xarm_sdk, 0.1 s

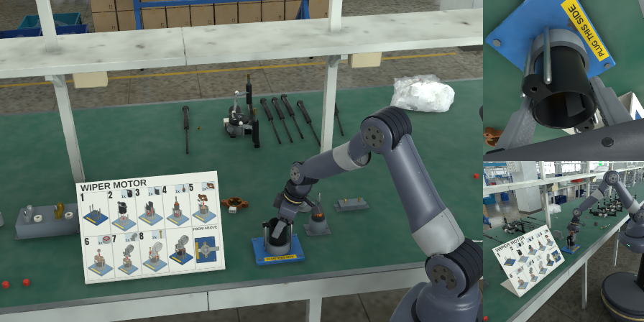R 599 -89 96, 32 12 -94, -35 94 0, 59. Base. Camera -80 1131 1200, 47 -71 -53, -84 -54 -2
arm.set_servo_cartesian([598.7, -89.1, 95.8, -180.0, 20.2, -159.8])
arm.set_gripper_position(453)
base.move(0.0, 0.0, 0.0)

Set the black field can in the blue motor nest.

arm.set_servo_cartesian([598.4, -89.6, 90.1, -179.9, 20.0, -159.7])
arm.set_gripper_position(376)
